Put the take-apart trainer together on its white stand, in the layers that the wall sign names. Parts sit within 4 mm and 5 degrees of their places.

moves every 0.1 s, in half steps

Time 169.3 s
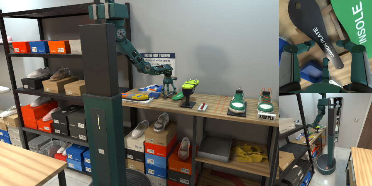C515 R562632712505600497496497400068t500458652i537521653m464521653e507562656

Rt500508500i493496500m507496500
Rt500512500i490494500m510494500
Rt500512500i489494500m511494500
Rt500512500i489494500m511494500
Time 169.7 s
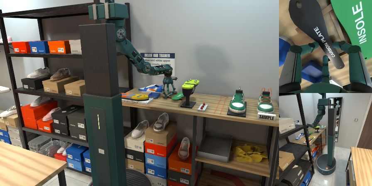C515 R562632712505600497496497400044t500471653i527516653m474515653e507562656

Rt500510500m510494500
Rt500501499i496498498m503498498
Rt500507497i489494496m509495496
Ri489494496m508495496
Rt500506499
hold
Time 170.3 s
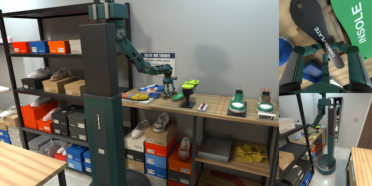C515 R562631712505600497496497400033t500478652i525514653m479512652e507562656

hold
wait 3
R501500498
R501492498
R500470500500496500500
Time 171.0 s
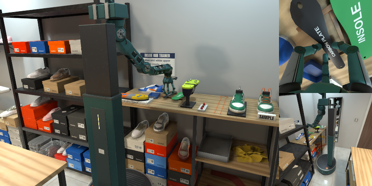C515 R562630712505600497496497400032t500479652i525515653m481511651e507563656

R499446502500490496500t500502499i491495497m504498499
R494430500495474485500
R487426499493458474500i490494497
R485436501492448469500t500503499m505497498
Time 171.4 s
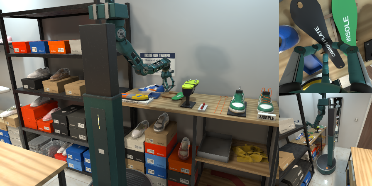C515 R561615712520598497519493402032t500479652i525515654m481511652e503566654

R485448501491446469500i489494496
R484458498488448470500i489493496m506497498
R481464499488448470500
R480470501488446470500i490494496m505497498
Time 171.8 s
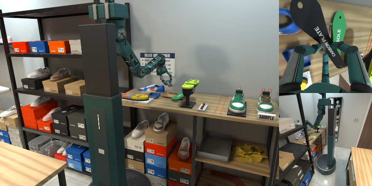C515 R557606712543590502552477418032t500479652i525515654m481511652e497570653

R477474500488448470500t500502499i491495496m504498498
R474476501486448469500
R472482500484448470500
R472486500484448470500m504498499
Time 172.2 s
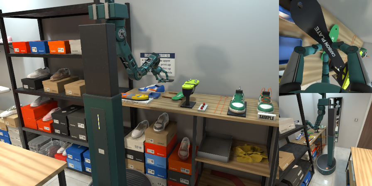C515 R552601712560579514572454447032t500479652i525515654m481511652e491573651

R471488502484448470500
R471488502482448469500
R470490501482448469500
R470492501481448471500i490494496
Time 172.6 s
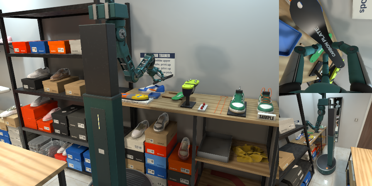C515 R546598713568567530573433485032t500479652i525515654m481511652e484577647

R470490501481448471500t500503499i489494496m505497498
R469490503481448471500m506497498
R470492501479448471500
R468490501478448472500
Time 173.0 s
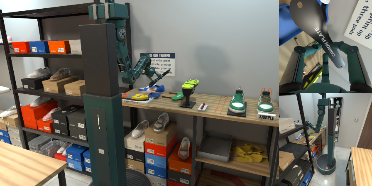C515 R539596714566558547555419522032t500479652i525515654m481511652e478580643

R468490501478448472500
R468492499478448472500
R468492499478448472500
R467492498476450474500
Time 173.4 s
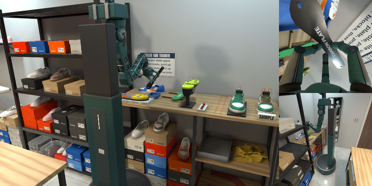C515 R532594714556555562523417552032t500479652i525515654m481511652e474581639

R465494497475450476500
R464496495473448475500
R464496493473448475500
R462498492473448477500
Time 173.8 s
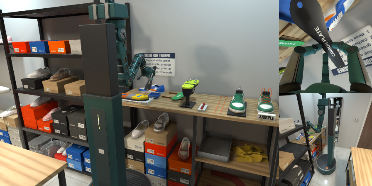C515 R523593713540559570484429569032t500479652i525515654m481511652e471582636

R459500491472448479500
R459500489472448479500
R458502486471448480500
R459506484469448482500
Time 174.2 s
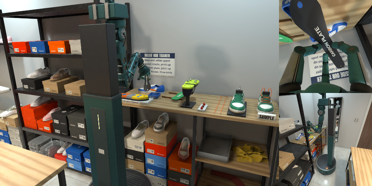C515 R514594710523570568447450569032t500479652i525515654m481511652e469583634

R458510482468450483500
R456514481467450485500
R454518480465450485500m505497498
R455524478465450486500t500501499i491495497m504498498
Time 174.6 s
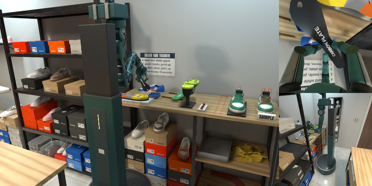C515 R504597706508584554419474553032t500479652i525515654m481511652e467583633

R453528478463450490500
R450532474460450493500
R448536474460452493500
R449540472459454495500
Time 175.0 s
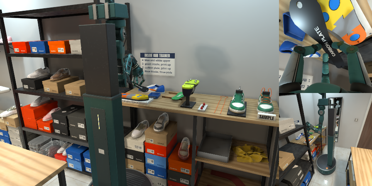C515 R492605699498596528403491524032t500479651i525515654m481511652e465583633

R448542469456454496500
R452544469459458495500
R459544474465464497500
R471538480477476500500
